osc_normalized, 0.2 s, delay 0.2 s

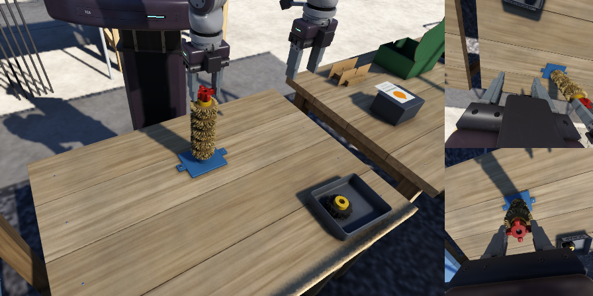R 309 199 1009, 0 0 -100, -42 91 0, 49. L 264 438 1056, 0 1 -100, 49 -87 0, 60. Base. Camera 900 192 1414, -70 7 -71, 3 100 7

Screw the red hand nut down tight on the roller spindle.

[0.000, 0.000, 0.000, 0.001, -0.006, -0.627, 0.15, 0.000, 0.000, 0.000, 0.000, 0.000, 0.000, -0.27, 0.000, 0.000, 0.000]
